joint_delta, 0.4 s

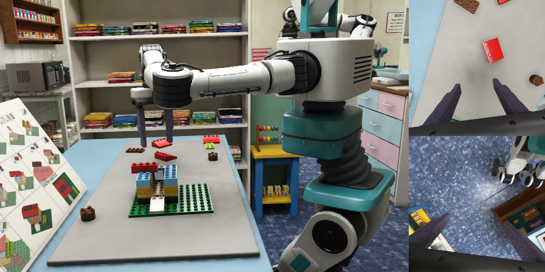R joints -7 114 30 112 -59 100 -147, 341 -377 1081, 0 0 -100, 0 100 0, 128. L joints 84 67 -72 106 -89 103 19, 428 353 941, -1 0 -100, -34 -94 0, 76. Torso joints 321. Base. Camera -353 1082 1222, 61 -75 -25, -78 -62 -3

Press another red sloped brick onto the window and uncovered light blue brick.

R501499500500500500500500 L476368478423450465660500 B500500500
